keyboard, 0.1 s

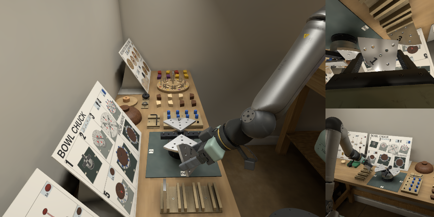R 72 432 458, -64 72 27, -46 -8 -88, 86. Base. Camera 556, -1 50 87, 100 2 0

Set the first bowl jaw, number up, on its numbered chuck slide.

> d5 r4 w14 k4 e7 l2 x14
